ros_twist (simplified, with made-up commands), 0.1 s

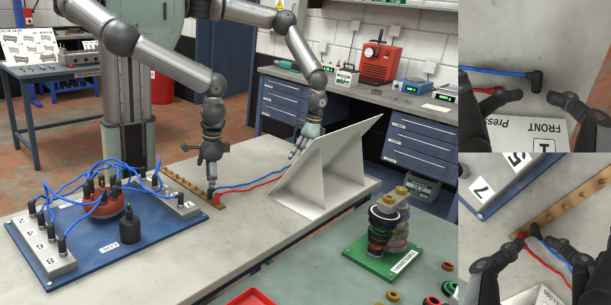R 542 26 79, -1 1 -100, -92 39 1, 29, tips 0 -24 145, 23 102 129, 0 22 147, -23 100 132. L 479 546 32, 1 -1 -100, -15 99 -1, 31, tips 0 25 129, 23 -98 133, 0 -23 131, -23 -103 129. Base. Camera 1455 -568 672, -74 53 -41, 56 82 6

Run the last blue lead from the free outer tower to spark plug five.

right_twist: {linear: {x: -0.001, y: 0.007, z: -0.014}, angular: {x: 0.00, y: 0.00, z: 0.00}}
right_gripper: {position: 0.029}
right_thumb: {thumb_x: 0.000, thumb_y: 0.000, thumb_z: 0.000}
right_index: {index_x: 0.000, index_y: 0.000, index_z: 0.000}
right_middle: {middle_x: 0.000, middle_y: 0.000, middle_z: 0.000}
right_ring: {ring_x: 0.000, ring_y: 0.000, ring_z: 0.000}
left_twist: {linear: {x: 0.004, y: 0.005, z: -0.001}, angular: {x: 0.00, y: 0.00, z: 0.00}}
left_gripper: {position: 0.031}
left_thumb: {thumb_x: 0.000, thumb_y: 0.000, thumb_z: 0.000}
left_index: {index_x: 0.000, index_y: 0.000, index_z: 0.000}
left_middle: {middle_x: 0.000, middle_y: 0.000, middle_z: 0.000}
left_ring: {ring_x: 0.000, ring_y: 0.000, ring_z: 0.000}
cmd_vel: {linear: {x: 0.000, y: 0.000}, angular: {z: 0.00}}
